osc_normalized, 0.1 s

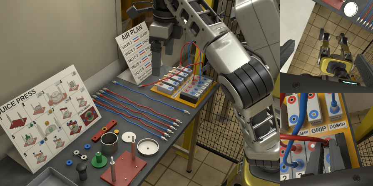R 323 -565 109, 59 -14 -79, -24 -97 0, 11. L 361 181 563, 0 0 -100, 0 -100 0, 110. Base. Camera 183 828 952, 28 -75 -60, -93 -36 0

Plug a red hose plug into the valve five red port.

[0.011, -0.001, -0.044, 0.000, 0.000, 0.000, 1.00, 0.000, 0.000, 0.000, 0.000, 0.000, 0.000, -1.00, 0.000, 0.000, 0.000]
